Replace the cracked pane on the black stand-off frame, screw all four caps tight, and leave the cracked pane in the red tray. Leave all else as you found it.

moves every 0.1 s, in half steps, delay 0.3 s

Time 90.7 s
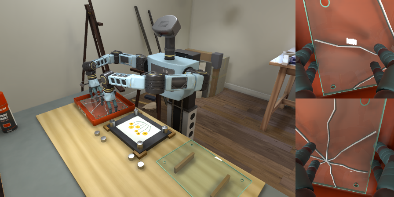C529 R407646528513598484441521578098t518443631i519557631m481557632r481443631e437595604 L435646491488598516441480579098t519557631i519443631m481443631r481558631e506585441

hold
R507500496504500502500i500486501 L500498504499500498500
R507504496509500506500 L500500504492500495500
R507506496513500508500m500487502 L500504504488500493500
R507506496514498510500 L502506503487500492500
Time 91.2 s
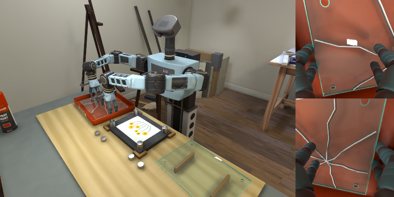C529 R407646527513598484441521578098t518443631i519557631m481557631r481443631e436595604 L435646490488598516441480579098t519557631i519442631m481443631r481558631e506585441

R505506497514498510500i500488502 L502506503487500492500i500513501m500514502
R506506498511500510500m500489502 L502504503487500492500i500512501m500513502
R506504498510500508500i500490502m500490502 L504502502490500492500
R504504500509500506500m500491502 L504502500491500494500i500510501m500511501r500498500
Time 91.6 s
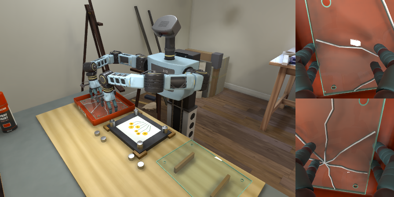C529 R407647527508599490441513579096t518443631i519555631m481555631r481443631e435595602 L435647490492599510441487579096t519557631i519444632m481444632r481558631e505585444

R504502502i500491502 L506502498i500508501m500509501
R500500504t501502500i500492501m500493501r500501501 L508500495t500498501m500508501
R499500506505498504500i500494501m500494501 L510500493i500506501m500507501r500496501
R498500508t501503500i500495500m500496500r500503501 L509498492496500498500i500505500m500505500r500495501
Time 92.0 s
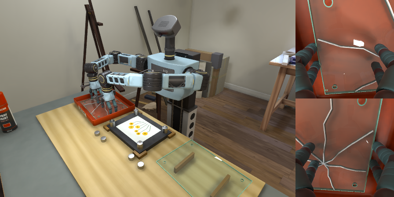C529 R407648528505600494440507580096t518441631i519554632m481554632r481442631e434595601 L435648490496600505440493580095t519559631i519447632m481447632r481560631e503585448

Ri500498500m500499500 L508498495t500497501i500502500m500503500
Rt499500500i500501500m500501500r500501500 Li500499500m500501500
Ri500503500m500505499 Lt500499500i500495499m500495499r500501500
Ri500506499m500507499 L504500500t500501500i500493499m500492499
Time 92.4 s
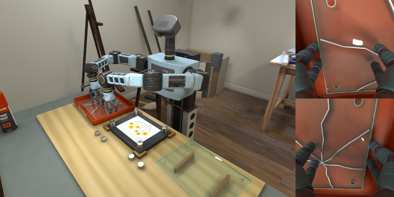C529 R406648529503600496440505580091t519443631i519550633m481550633r481442631e434595601 L436648489497600504440495580092t519558631i519450632m481450633r481558631e504585448

Ri500506499m500507499 Li500493499
Ri500506499 Lt500501499m500495499
Lm500497499
Rm500501499
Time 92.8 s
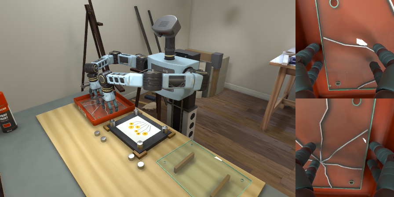C529 R406649529503600497440504580092t518443631i519551632m481553632r481443631e434595601 L436648489498600503440496580092t519556632i519448632m481448632r481557631e504584448

R503498498 L505498497
R505496497 L507498496
hold
hold
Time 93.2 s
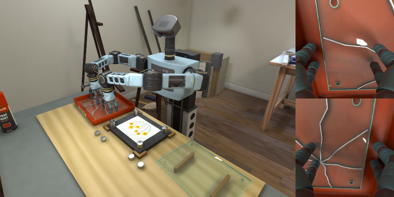C529 R406649529503600497440504580098t518443631i519557632m481557631r481443631e434595601 L437648488498600503440496580097t519557631i519443631m481443631r481557631e504585448

hold
hold
R503470501 L503470501
R502438499 L503440501
R503414498 L504414500
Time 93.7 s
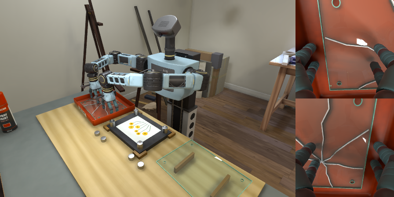C529 R406648529503600497440504580098t518443631i519557631m481557631r481443631e434595601 L437648488498600503440496580098t519557631i519443631m481443631r481557631e504584447

R510404493e494478487 L510404493
R528408473499500498500e486470475 L528408473
R549420447e478468462 L551420446503500501500e543452441
R574444416498502497500 L575444413504500502500
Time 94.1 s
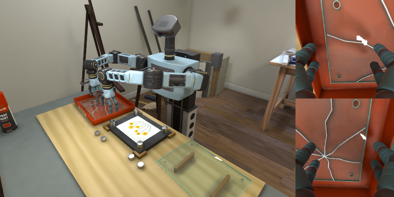C529 R406641529503600497440504580098t518443631i519557631m481557631r481443631e434594601 L437641488498600503440496580098t519557631i519443631m481443631r481557631e504581447

R592468392496502498500 L596470388504500502500
R605488379495502496500 L609488374505502504500
R610496376495500496500 L614496371
R613500377494500494500 L616500370506500501500
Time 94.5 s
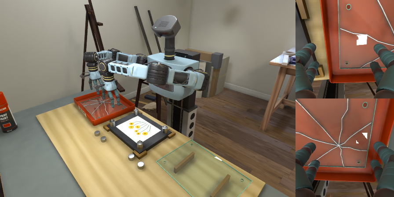C529 R412628522503600496440505580098t518443631i519557631m481557631r481443631e431589596 L443628481497600504440495580098t519557631i519443631m481443631r481557631e511574439

R613500377e473468384 L616500370506500501500
R612502375492500495500e480470377 L616502370506500501500
R614502374492500495500e489472369 L616502370506500501500
R613500372492502495500e500472364 L616502370506500501500
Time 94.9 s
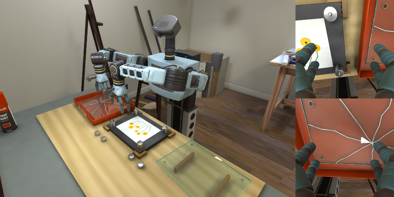C529 R429626502505600494440507580098t518443631i519557631m481557631r481443631e425584581 L460626461494600506441491580098t519557631i519443631m481443631r481557631e529572419

R614500374492502495500 L617502372
R614500374492500495500 L617502372504500502500
R612502375492500495500 L617502372504502502500
R612502375492500495500 L614502371504502502500e629536504
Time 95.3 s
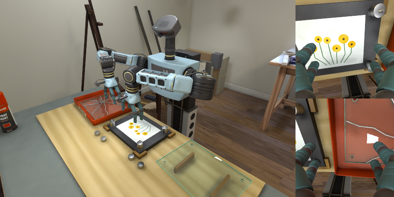C529 R446627482507599491441511580098t518443631i519557631m481557631r481443631e423579560 L478626440492599510441487580098t519557631i519443631m481443631r481557631e553576407

R611502373492502495500 L614502371504500500500e619532514
R611500373492502495500 L614502371504500500500
R612500375492500495500 L614500371504500502500
R610500376492500495500 L614502371504500502500
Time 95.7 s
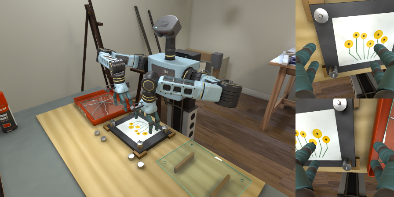C529 R464627462508599489441514580098t518443631i519557631m481557631r481443631e427576537 L496626419489599513442484580098t519557631i519443631m481443631r481557631e577583405

R605500382491500497500 L610502379504500502500
R576502415 L580502415
R542502454493500497500 L546500453
hold
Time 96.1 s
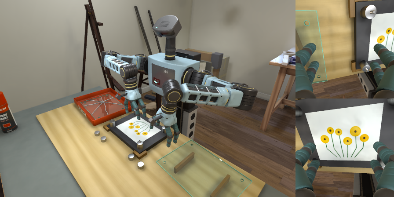C529 R482627441510599487442517580098t518443631i519557631m481557631r481443631e440576516 L514626398488598516442480579098t519557631i519443631m481443631r481557631e593588408

R502498499
hold
hold
hold
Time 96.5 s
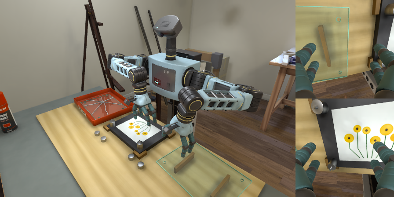C529 R492627430512598484442519579098t518443631i519557631m481557631r481443631e449577507 L524627387487598517442478579098t519557631i519443631m481443631r481557631e598590410

hold
B500506500
B500515500
B499525499
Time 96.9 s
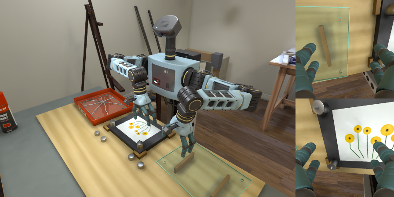C529 R492627430512598484442520579098t518443631i519557631m481557631r481443631e450577507 L524627387487598517442479579098t519557631i519443631m481443631r481557631e598590410

B499534499
L508502497 B499543499
B499548499
B499551499
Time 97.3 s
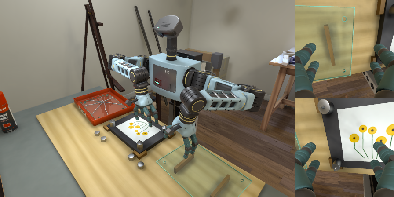C529 R495627427513598483442521579098t518443631i519557631m481557631r481443631e454577503 L527626383488598516442480579098t519557631i519443631m481443631r481557631e602590406

B499553499
B499553499
B499550499
B499544499
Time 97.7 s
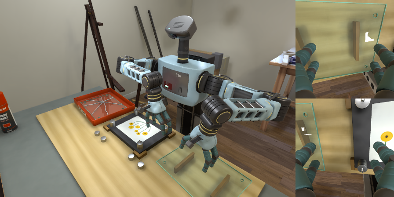C529 R510627410512598484442520579098t518443631i519557631m481557631r481443631e468577488 L542627367488598517443479579098t519557631i519443631m481443631r481557631e616590391

B499537499
B499529499
B499520499
B500510500
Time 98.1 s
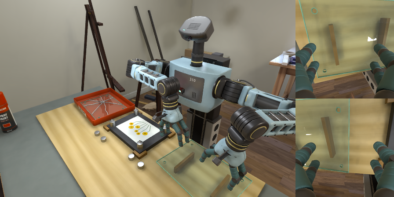C529 R524627394512598484443520579098t518443631i519557631m481557631r481443631e482577472 L556627351487598517443479579098t519557631i519443631m481443631r481557631e630590374

hold
hold
hold
hold
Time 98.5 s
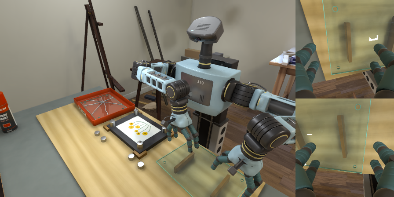C529 R531627387512598484443520580098t518443631i519557631m481557631r481443631e488577466 L562627344488598517443479579098t519557631i519443631m481443631r481557631e636590367

hold
R504528502 L503530505
R504556507500498500500 L500558512500498500500
R503572508 L501572513
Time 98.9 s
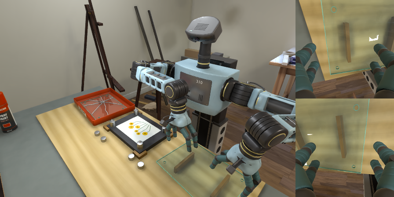C529 R530627388512598483443521579098t518443631i519557631m481557631r481443631e488577465 L561627345488598517443479579098t519557631i519443631m481443631r481557631e636590367

R503570508 L502570511
R503560505 L502558506
R504548502 L502548506
R506532498 L498530511
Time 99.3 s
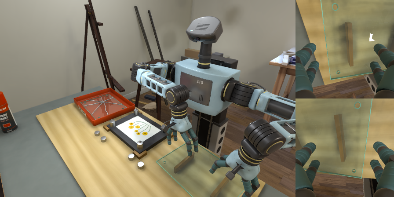C529 R530634388512598484442520579098t518443631i519557631m481557631r481443631e487580465 L562634345488598517442479579098t519557631i519443631m481443631r481557631e637592367

R509516492 L491516515
R511506488 L489504519
R511500488 L489500519
R511498491 L491498515
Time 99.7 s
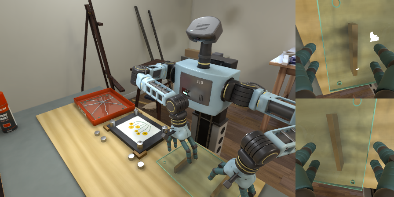C529 R531642388512598484442520579098t518443631i519557631m481557631r481443631e487584464 L562642346488598517442479579098t519557631i519443631m481443631r481557631e639593368

R507498493 L493498512
R506498494i500499500 L493498512
R505498497
Ri500496501m500496502 L497496509i500504500m500504501
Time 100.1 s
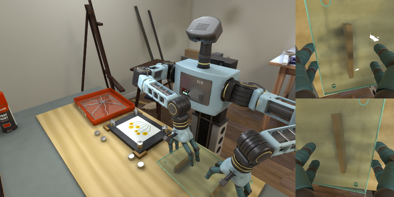C529 R533643386512598484442520579099t518443631i519558631m481558631r481443631e490585462 L560643348488598517442479579099t519557631i519442631m481442631r481557631e638593368

R504496500i500494501m500494502 Li500506501m500506502
R503494501m500493502 L497492507m500507502
R503490501i500492502m500492502 L497490507i500508502m500508502
R503488501i500491502m500491502 L497488507i500509502m500509502
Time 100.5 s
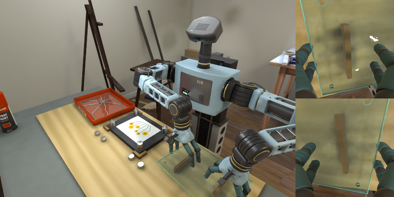C529 R533643385512598484442520579103t518443631i519562630m481562630r481443631e491585461 L560643349488598517442479579102t519557631i519438630m481438630r481557631e638593368

R503484501i500490502m500490503 L497484507i500510502m500510502
R503480501m500489503 L499480506i500510503m500511503
R504474502i500489503m500488503 L499476506i500511503m500511503
R504464502i500488503m500487503 L498464508i500512503m500512503
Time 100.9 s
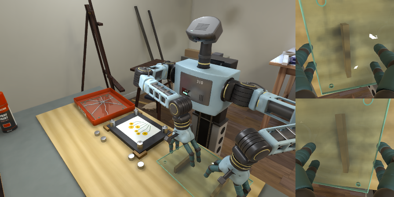C529 R533642385512598484442520579103t518443631i519562630m481562630r481443631e491585461 L559642349488598516442479579102t519557631i519438630m481438630r481557631e638593368

R504452502i500488503 L498454508i500512503m500513503
R504444500i500487503m500486503 L498444508i500513503
R504440500i500487503 L498442508m500514503
R504440500i500486503m500485502 L498440508i500514503
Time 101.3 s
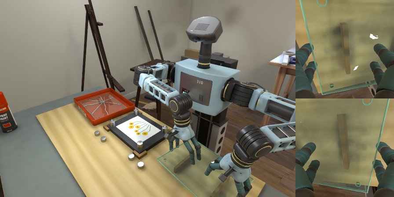C529 R533639385512598484442520579102t518443631i519561630m481561630r481443631e491583462 L560639349488598516442480579101t519557631i519439630m481439630r481557631e638593367

R504442500m500484502 L497442509m500515503
R506458501i500485503 L495458508i500515503
R506476501m500484503 L495476508m500516503
Ri500485503m500484503 Li500516503
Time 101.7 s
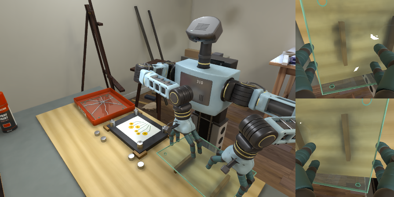C529 R533630385512598484442520579101t518443631i519560630m481560631r481443631e492579462 L560630349488598516442480579101t519557631i519440630m481440631r481557631e637591367

Ri500484503m500483503 L497494509m500517503
L497496509i500516503
Rm500483503 Li500517503m500517503
R497498509i500484502m500482503 L489498519501500502500m500518503
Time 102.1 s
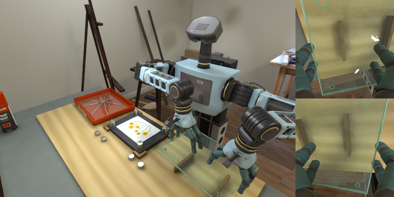C529 R533625385511598484442519579100t518443631i519559631m481560630r481443631e492577462 L560625349488598516442480579100t519557631i519440631m481440631r481557631e636590367

R480498525497498499500i500483502 L472498537i500518502
R459498548m500482503 L454498561501498502500m500519502
R439498568497496499500m500482503 L435496583e465484487
R427498586498496497500i500483503m500481503 L420496602503498501500i500518503m500519502e451474484
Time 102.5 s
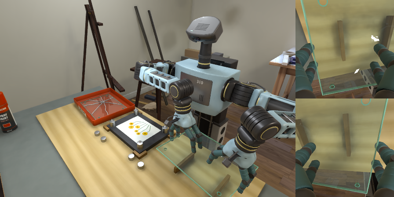C529 R532625386511598484442519579100t518443631i519559631m481559630r481443631e492577463 L559625349488598516442480579100t519557631i519440631m481440631r481557631e635590367

R419500595 L413496611503498501500i500518503m500519502e438474481
R415500600499496498500i500482503 L409496616501498502500e428476480
R413500601m500480503 L408498619502498503500e417476482
R413500601499496498500 L408498619502496503500i500518503m500519503e410470487
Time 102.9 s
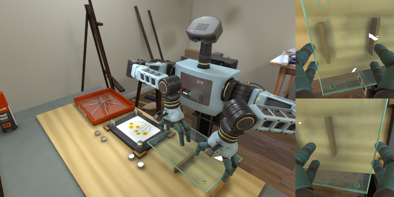C529 R522625397511598484441520578100t518443631i519559631m481559631r481443631e481577472 L549625361488598516440480578099t519557631i519442630m481441631r481557631e631588365

R413500601499496498500i500481503m500479503 L408498619
R414500603499496498500 L406498620504496502500i500519503
R413500604502496499500 L406498620m500520503
R413500604502496499500i500480503m500478503 L406498620504498502500
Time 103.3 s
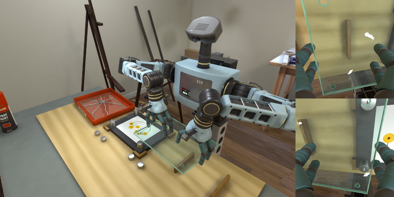C529 R507625413512598483440520577100t518443631i519559631m481559631r481443631e469578489 L535625377488598515439481577099t519557631i519442631m481442631r481557631e619584362

R413500601e483520618 L406498620502498503500
R413500601499496498500e494516616 L408498619502498503500m500520503
R415500600499496498500m500478503 L408498619502496503500
R422504593 L413502611i500520503
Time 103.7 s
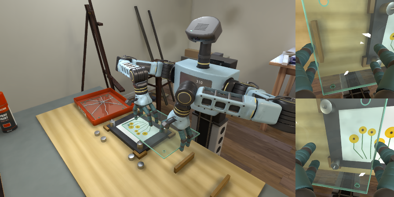C529 R491626430512598484438520576099t518443631i519558631m481558631r481443631e462581508 L521624395488598515438481576099t519557631i519442631m481442631r481557631e602579362

R432512582500496500500 L422508600e401486545
R444518567500496500500 L434516586503498505500m500521503
R453524557500496500500 L444520575503496505500
R468520540m500477503 L459520558
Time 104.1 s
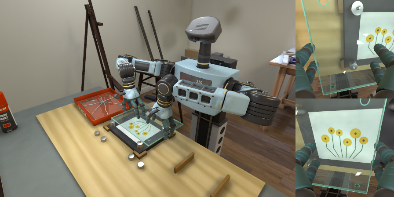C529 R477626446513598484437520575099t518443631i519558631m481558631r481443631e462584528 L507625411488598514436481575099t519557631i519442631m481442631r481557631e583576367

R484514523i500480503 L476512540i500521503
L486506523m500522503
hold
Ri500480502
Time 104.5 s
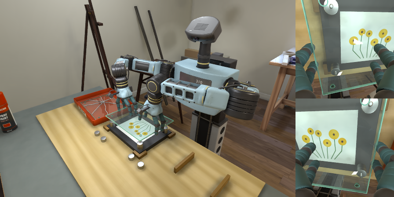C529 R468630455513598485436520574099t518443631i519558631m481558631r481443631e463588538 L498628421487598514435481574099t519557631i519441631m481441631r481557631e571575373

Li500522503m500522503
L497500509
R508504497m500477502 L498512508m500523503
R509510499 L498526508
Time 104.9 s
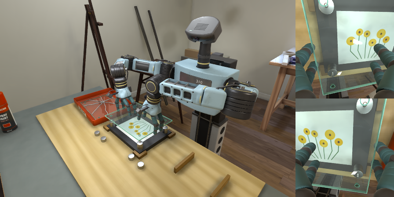C529 R467630456513598485435519574099t518443631i519558631m481558631r481443631e464588540 L498628422487598514435481573099t519557631i519442631m481442631r481557631e570575374

R509516499m500476502 L498530508
R509516496 L498526508i500522502
R509512496 L498516508i500521502m500522502
hold
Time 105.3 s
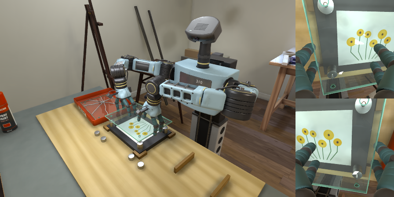C529 R466631457512598485435519574098t518443631i519557631m481557631r481443631e464589540 L497631423487598514435480573098t519557631i519443631m481443631r481557631e569576373

Rm500478502
Ri500482502 Lm500521502
hold
Li500519502m500520502
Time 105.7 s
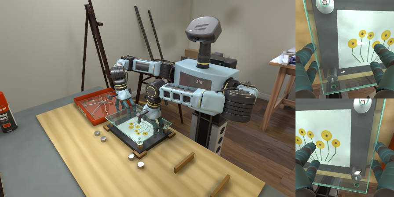C529 R466633457513598485435519574097t518443631i519556631m481557631r481443631e464589541 L498634423487598515435480573097t519557631i519444631m481444631r481557631e569577373

R512500492 L499500506
R511504491i500483502 L499502506
R512506490 L499506506m500519502
R512508492 L499508506503502501500i500518502
R512510492m500479503 L497510507
R510512493 L497510507
R510512493 L498512508m500518502
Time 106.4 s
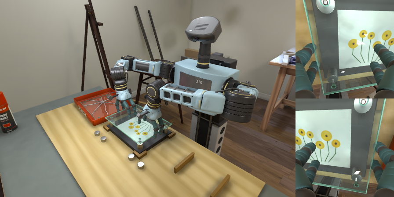C529 R466634457513598485435519574097t518443631i519556631m481557631r481443631e464590541 L498634423487598515435480573097t519557631i519444631m481444631r481557631e569577373

R510512493i500484502 L498512508
R510512493 L498512508502500503500i500517502
R510512493 L497512507
R510510493m500479502
